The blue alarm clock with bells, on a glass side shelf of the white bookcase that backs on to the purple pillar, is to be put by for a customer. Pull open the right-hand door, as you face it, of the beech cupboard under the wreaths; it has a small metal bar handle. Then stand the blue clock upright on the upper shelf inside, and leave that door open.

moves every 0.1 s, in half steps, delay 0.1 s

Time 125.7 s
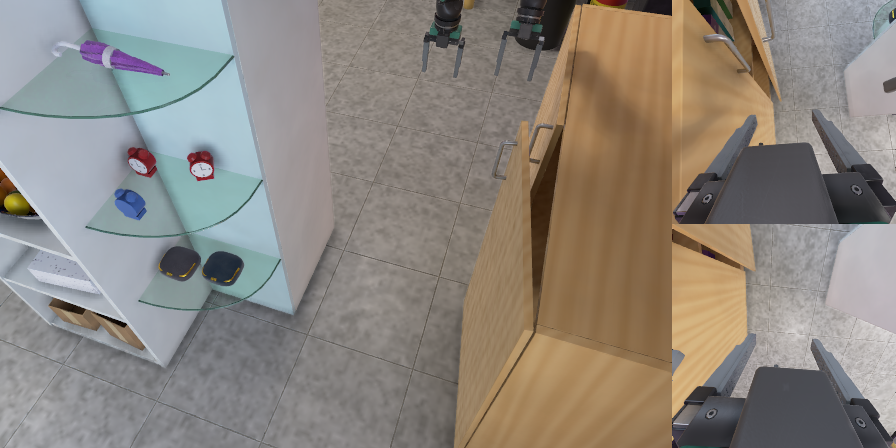C552 R569727566500600500406500535080e557623608 L619726556483588455406500535080e645633628

hold
E510500
E534499
E562498
E579497
E574497
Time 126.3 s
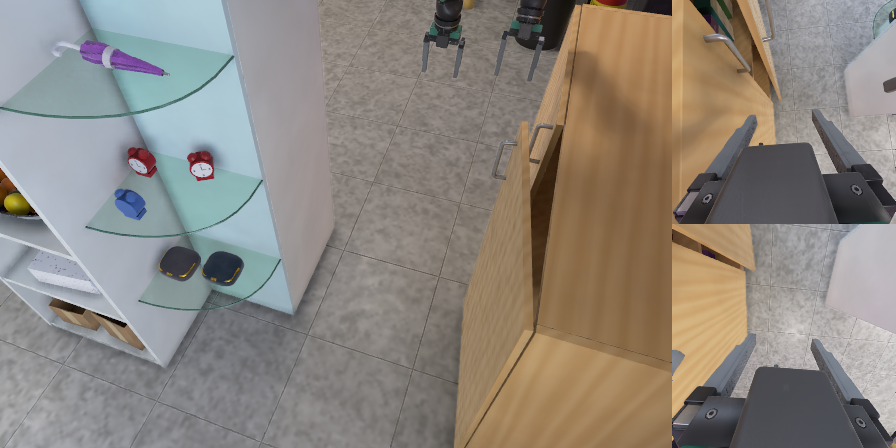C552 R569727566500600500406500535080e557623608 L619726556483588455406500535080e645633628

E549498
hold
hold
hold
hold
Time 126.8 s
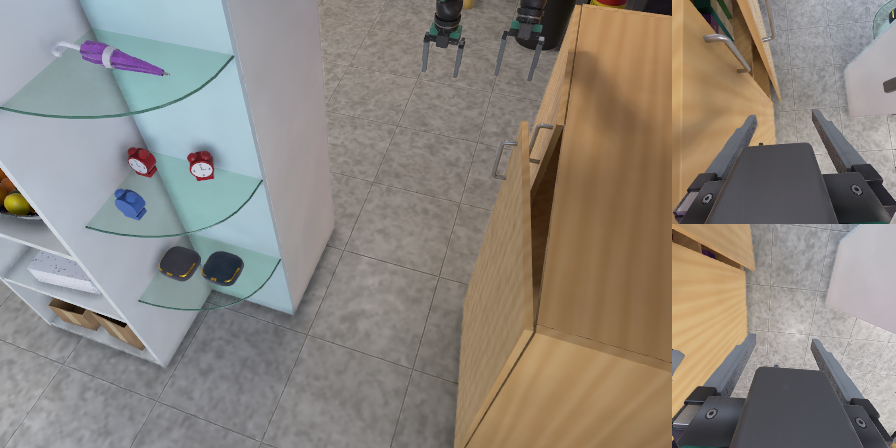C552 R569727566500600500406500535080e557623608 L619726556483588455406500535080e645633628

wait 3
B502501495
B505503487
B509505478
B512507470
B516509461
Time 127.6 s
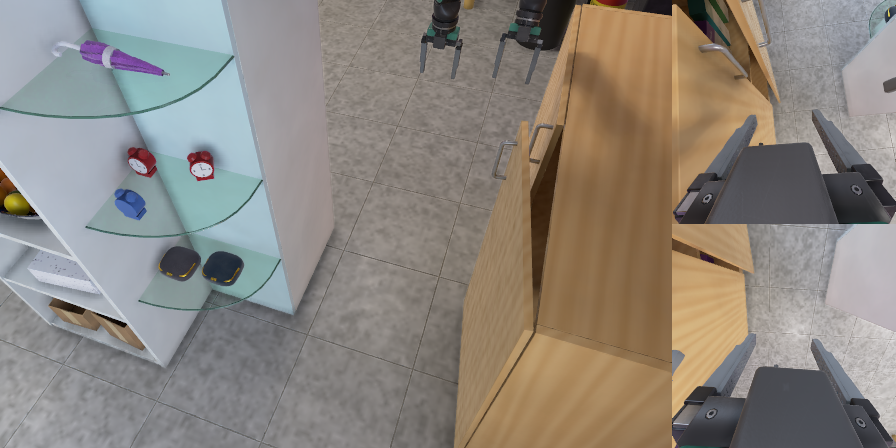C552 R565727564500600500408500540080e556623607 L615726551481588456408500540080e646633622

B519511453
B522512446
B524514440
B527515434
B529516429
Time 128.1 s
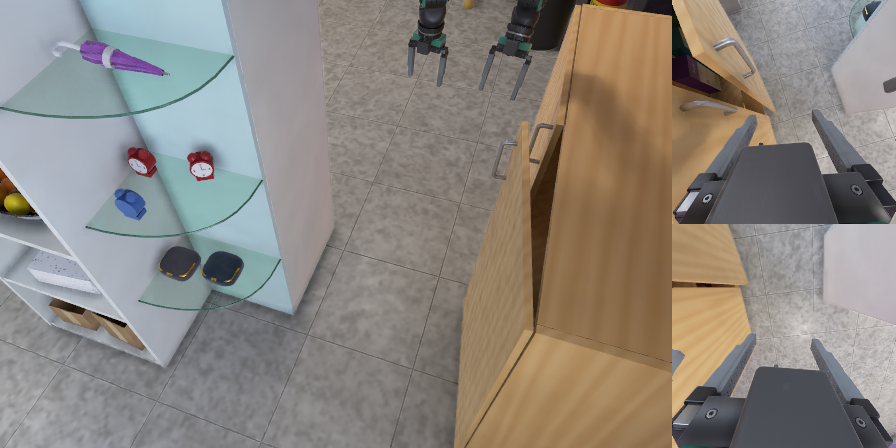C552 R556727558500600500417500556080e555623602 L602726537473588460417500556080e645633603

B531516424
B532517421
B533517418
B534518417
B535518416
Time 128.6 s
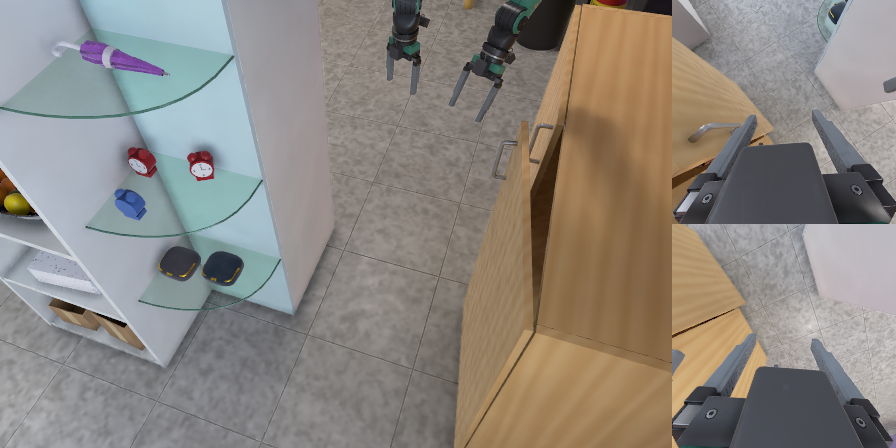C552 R536727553500600500439500579080e548623594 L573726517462588471439500579080e634633565

B534518416
B534517417
B533517419
B532517423
B530516427
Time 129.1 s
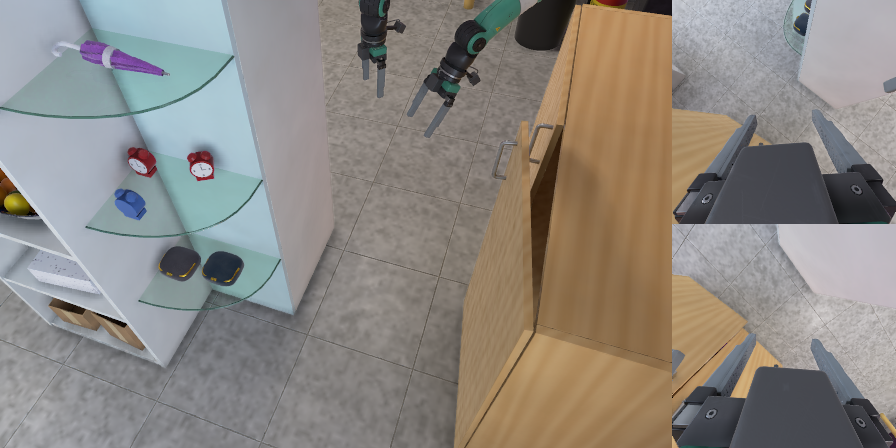C552 R516727553500600500465500594080e540623589 L540726509455588483465500594080e613633535

B528515431
B525514436
B523513443
B520511450
B517509457
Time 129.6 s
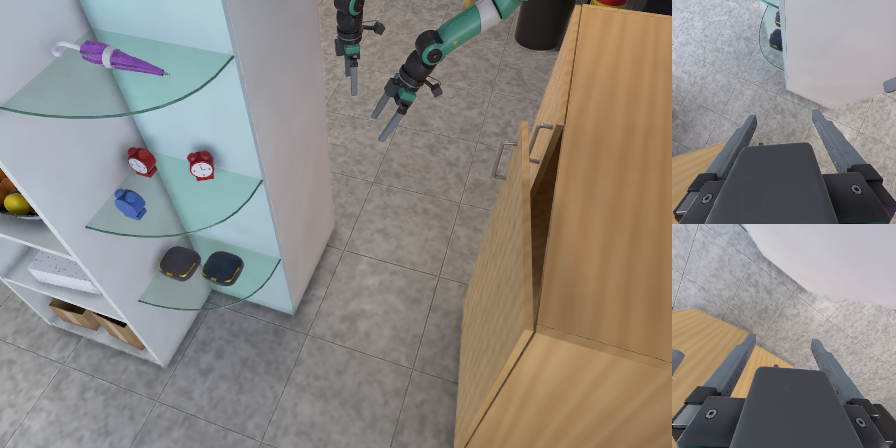C552 R503727557500600500486500599080e535623588 L518726508453588493486500599080e596633521

B514508465
B511506473
B507505482
B503502491
B501503496
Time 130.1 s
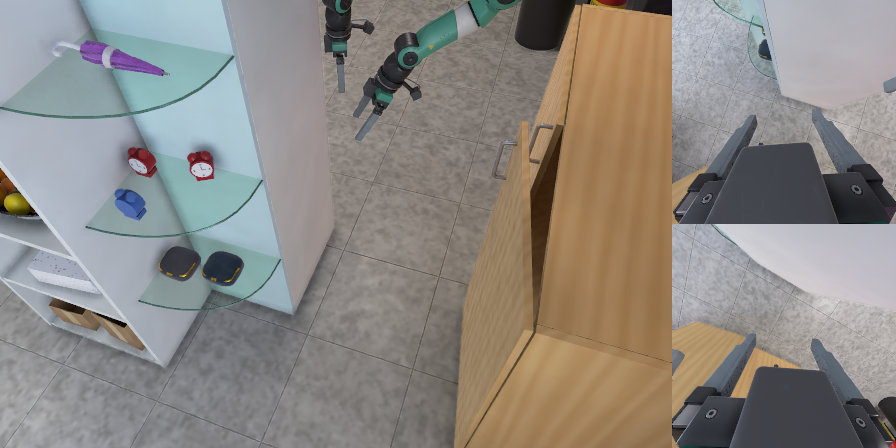C552 R496727561500600500496500600080e531623587 L506726510452588498496500600080e583633513

B500509494
B500519487
B501529479
B502538473
B502545468
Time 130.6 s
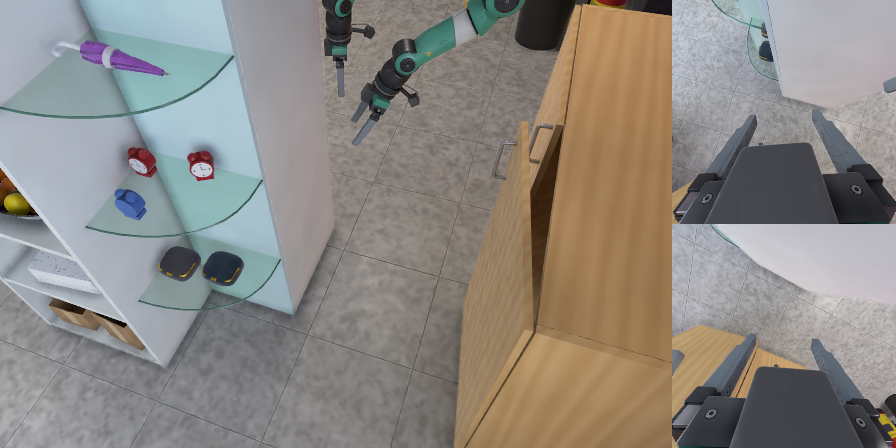C552 R497727555500600500501500600080e532623581 L504726504452588500501500600080e581633506

B502552463
B503559458
B503564454
B503567452
B504569450
